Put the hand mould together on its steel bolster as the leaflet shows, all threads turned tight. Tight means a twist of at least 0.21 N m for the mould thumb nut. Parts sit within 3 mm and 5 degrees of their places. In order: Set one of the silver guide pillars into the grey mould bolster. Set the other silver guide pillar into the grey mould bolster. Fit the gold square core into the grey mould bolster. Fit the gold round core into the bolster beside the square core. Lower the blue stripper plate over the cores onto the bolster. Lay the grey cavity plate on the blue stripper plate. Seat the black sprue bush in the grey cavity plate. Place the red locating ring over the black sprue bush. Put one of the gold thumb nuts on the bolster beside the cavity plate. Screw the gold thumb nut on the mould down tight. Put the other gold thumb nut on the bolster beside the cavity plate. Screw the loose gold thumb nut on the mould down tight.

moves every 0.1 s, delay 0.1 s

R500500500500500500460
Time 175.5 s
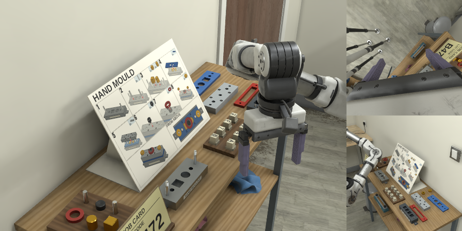C533 R546655436501600490406498467110e544637523

R492502503499503500460
R479506508497507499460
R466510513496510498500
R456513516495513498500
R451514518494515499500
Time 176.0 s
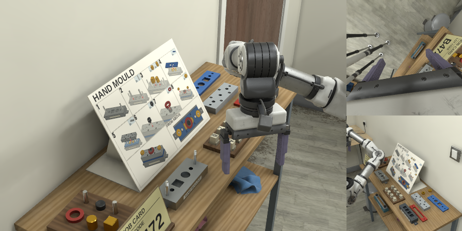C533 R533658441502599484402499480110e543641531

R450514519493516499500
R449514518493516500500
R449514518493516500460
R450514519493516500460e499515516
R449514519494516501460e499517513
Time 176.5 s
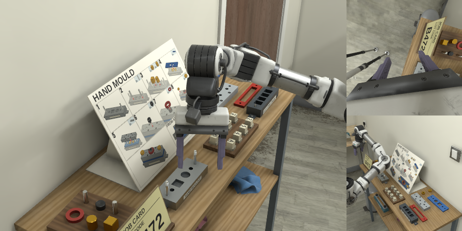C533 R506666451497596472401500510060e542649542

R449514519494515501472
R449513518494515502500
R449514519494516502500
R449515519493516502500
R453516517494514503500
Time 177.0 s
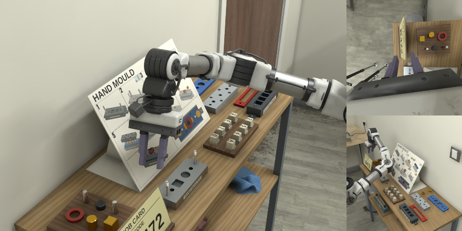C533 R478673461485592463408500538032e542656545

R459517515495512503500
R470517511497509502500
R481518507498506501500
R490513503499503501500
hold
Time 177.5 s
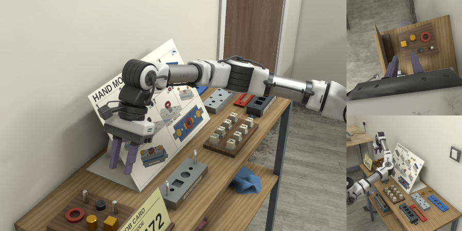C533 R464682466477589461414500551032e541661546

hold
hold
hold
R497513500
R494526500
R491537500
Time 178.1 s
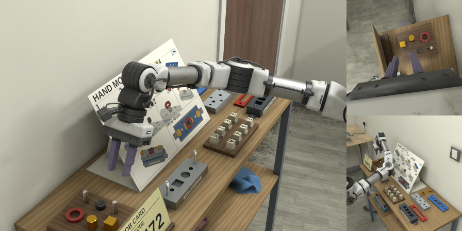C533 R463686466477589461414500551032e541664546

R490539500
R492533500
R495523500
R498512500
hold
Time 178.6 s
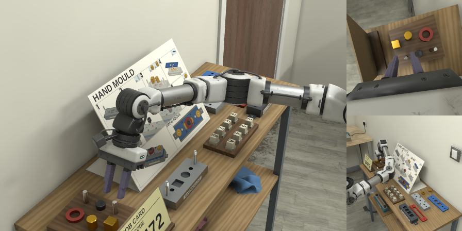C533 R459702466477589461414500551032e540671546

hold
hold
hold
R499508501500501501500
R499516501
R500519501
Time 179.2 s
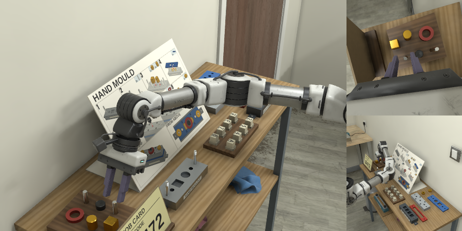C533 R459706467476589461415499552032e540673547

R500516500
R500509500
R500503500
hold
R500500499500500500468
hold
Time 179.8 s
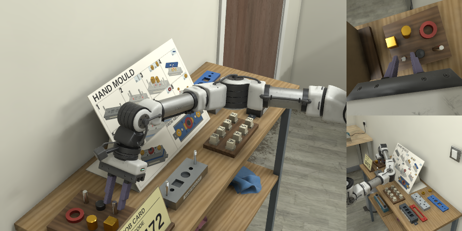C533 R459710467476589461415499552032e541675547

R500500500
hold
hold
hold
hold
hold
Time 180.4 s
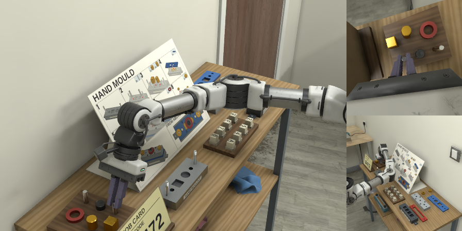C533 R459710467476589461415499552011e541675547

R500489500
R501477501e499491498
R504470503e499490500
R508471506e502489506
R517478514e506491519
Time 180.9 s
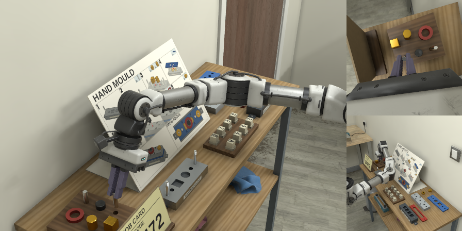C533 R460699468476589461415499552011e541671548

R526487522
R533493528
R537495531
R539499532
R539500533
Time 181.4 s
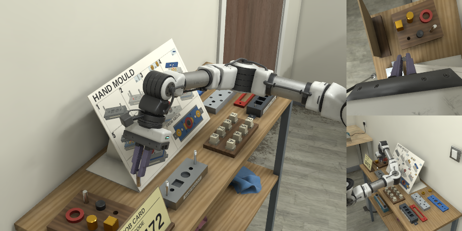C533 R478695482475589461415499552011e550671569

R539501533
R539501533
R539502532e531513534
R538503532e532515531
R534505528
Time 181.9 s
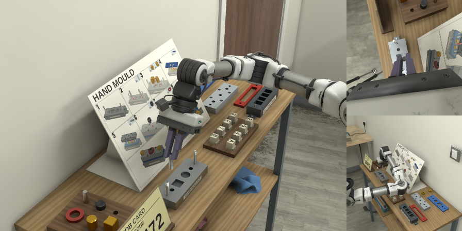C533 R498696500476589461415499552011e566677588

R529508524
R520512516
R511513509
R505509504
hold
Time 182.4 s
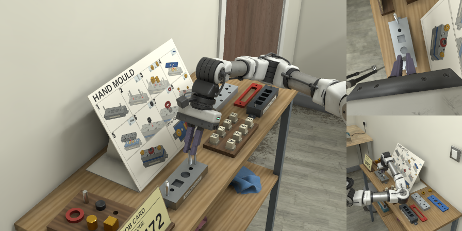C533 R508701507476589461415500552011e576682595

hold
hold
R500505500
R501509500500499500500
R501508501
R501503501
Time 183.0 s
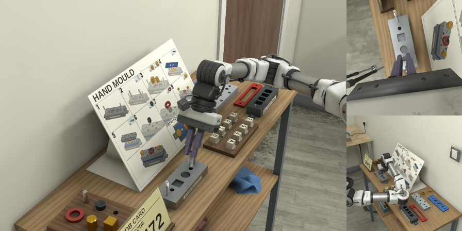C533 R508704507477589461414500551011e577683595

hold
hold
hold
R500502500
R500504500500501499500
R500505500
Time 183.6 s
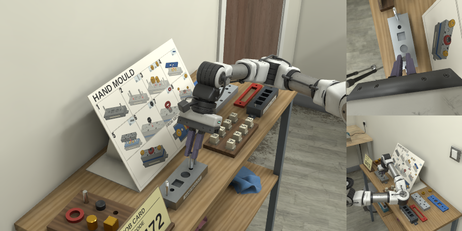C533 R508705508477589461414500551011e577684595

R499504499
R500505500
R500505500
R500505500
R500505500
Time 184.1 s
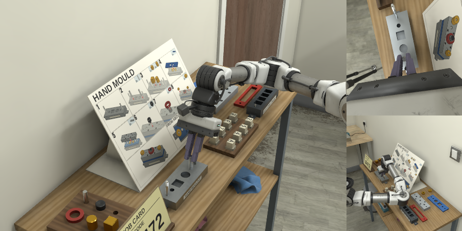C533 R508707508477589461415501552011e577685595

R500504500
R500504500
R500505500
R500505500
hold
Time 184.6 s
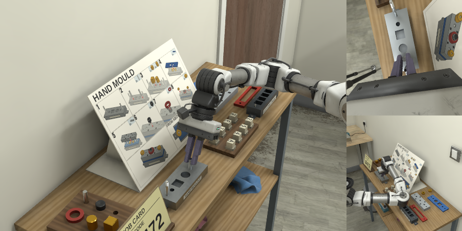C533 R508710508477589461415501552011e578687595

hold
R500501500500500500510
R500501500500500500505
hold
hold
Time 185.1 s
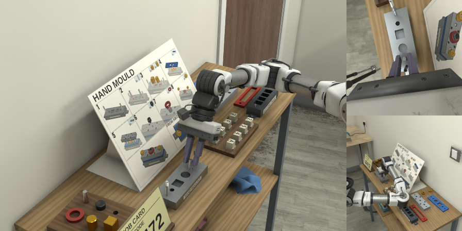C533 R508710508477589461415500552016e578687595

hold
hold
hold
hold
R500488500
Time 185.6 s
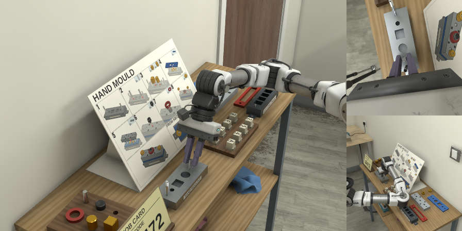C533 R508710508477589461415500552016e578687595

R499476499
R491473494500504500500
R482477489499508500516
R471484482499513501500
R464491478500516501500e471486477
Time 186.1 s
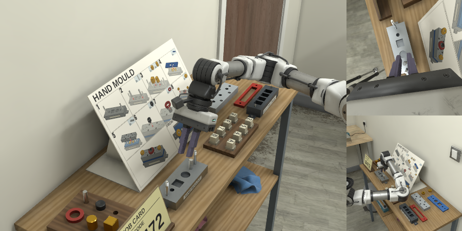C533 R501699503472589463421501561016e570678591

R460496476500518501500
R459499475499519501500
R459499476499519501500
R459499477499519501500
R458500478500519501500
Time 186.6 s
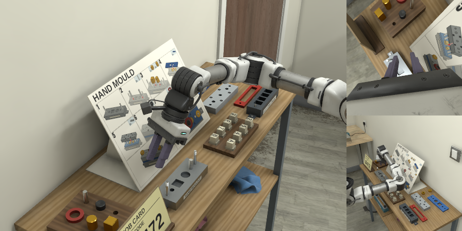C533 R479697490461588474446501584032e555671575

R457501480500518501500
R456501482500518502500
R456500485500519502500
R455501487500519502500
R454502489500519502500
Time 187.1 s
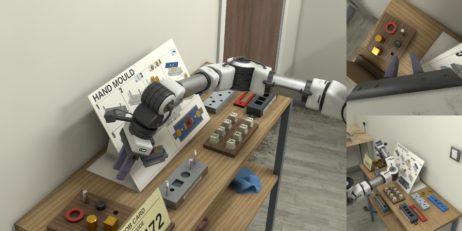C533 R456697481453587489477500597032e543665553

R456505491500518501500
R461508493500516501500
R472512496500511501500
R484514498501506501500
R493511500501503501500
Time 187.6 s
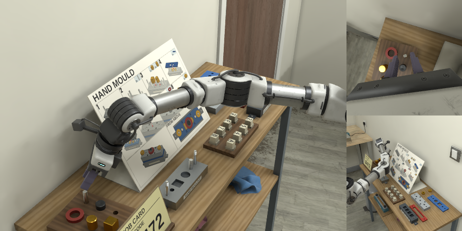C533 R439701477451587500501500600032e538664533

hold
hold
R500500501
hold
hold
R499508500
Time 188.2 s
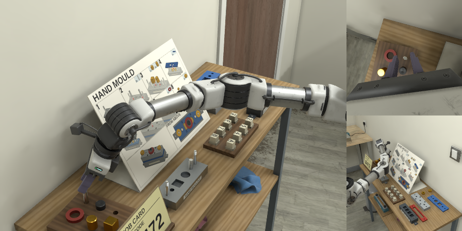C533 R438702477450587501502500600032e538665533

R499516500
R499519500
R500516501
R500509500
R500503500
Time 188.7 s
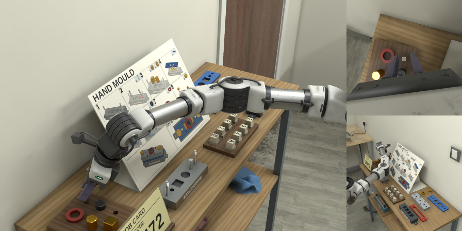C533 R438710478450587501502500600032e538669533

hold
R500500500500500500468
hold
hold
hold
hold
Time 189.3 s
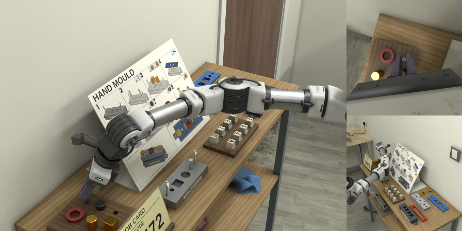C533 R438710477450587501502500600011e538669533

hold
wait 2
R500488500
R501476501
R506470501500501500500
R513471502500503500500
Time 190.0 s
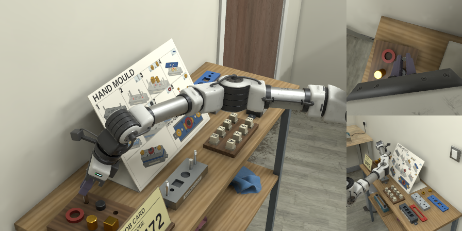C533 R438704478450587501502500600011e538665533

R526479504500505500500e504493520
R538488506500507500500
R546496508500508500500
R550499508500509500500
R553501508500510499500
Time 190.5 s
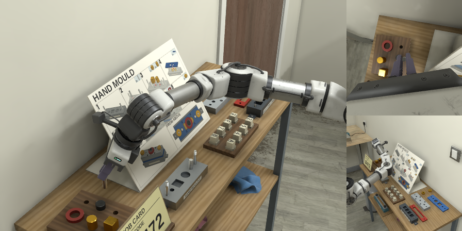C533 R456696480450586507513500599011e542662548

R553502508500510499500
R553503509500510499500
R552505508500510499500
R547507507500509499500
R540510506500508499500e507490512
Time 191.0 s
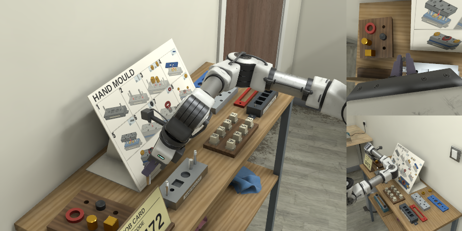C533 R484697485452586515531500595011e546662560

R528513504500506499500e506490510
R517514502e503497505
R507510501e501503503
hold
hold
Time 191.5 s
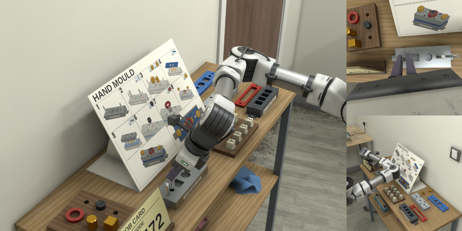C533 R495703487454587519537500593011e548660563

hold
R500502500500501500500
R499504500
R499505500
R499505501
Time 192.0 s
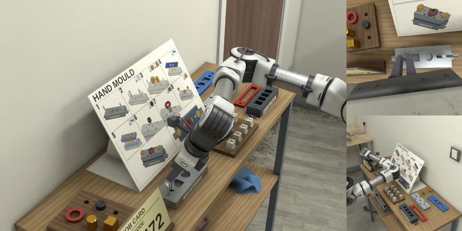C533 R494704487454587519538500593011e547660562

R500505501
R500506500
R500506499
R500505499
R500505500
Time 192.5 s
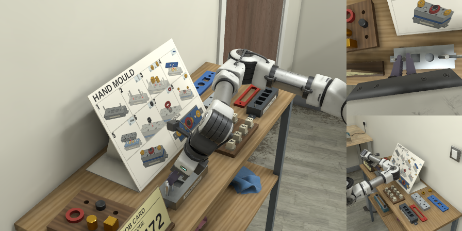C533 R494707487454587519538500593011e547662562

R500505500
R500506500
R500506500
R501504500
hold
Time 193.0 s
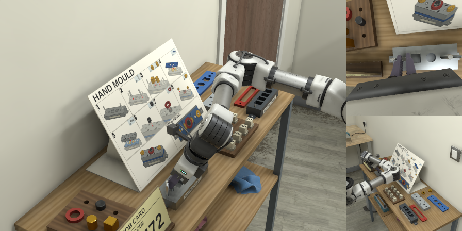C533 R494710487454587519538500593011e547663563

hold
R500502500500500500510
R500502500500500500505
hold
hold
hold
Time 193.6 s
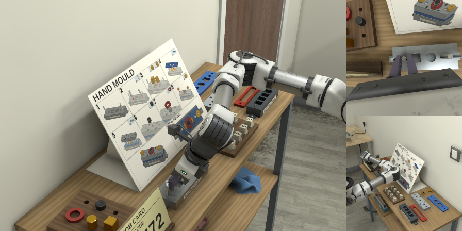C533 R494710487453586519538500593016e547663563

R500499500
hold
hold
hold
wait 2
R500488500
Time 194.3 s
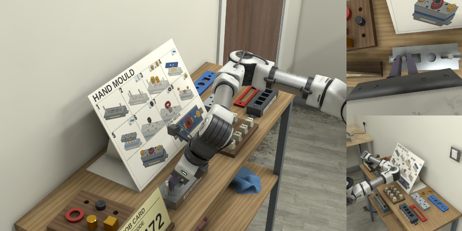C533 R494710487453586519538500593016e547663563

R499475499
R496467498500498499500
R490468497500495499530
R478477494500490499500
R466488489500485499500
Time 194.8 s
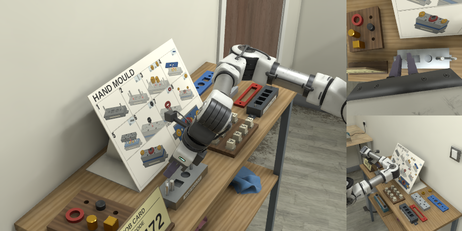C533 R491697486453587516533500594016e547656561

R461497485500482499500
R461502482499481498500
R462504479499481498500
R464504476500481499500
R465505474500481499500
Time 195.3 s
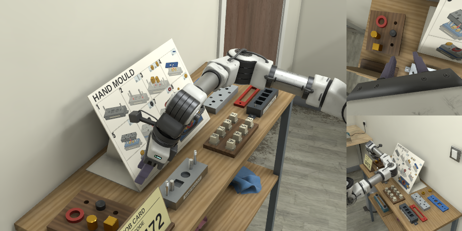C533 R471696476454589500500500600046e543659552

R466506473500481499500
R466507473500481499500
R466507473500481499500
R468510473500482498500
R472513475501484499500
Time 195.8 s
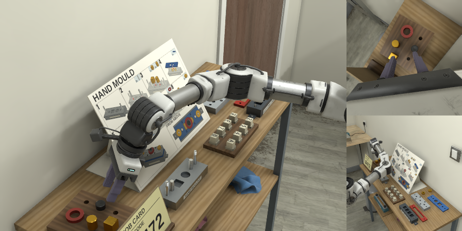C533 R453698462459590485466500594046e538662533

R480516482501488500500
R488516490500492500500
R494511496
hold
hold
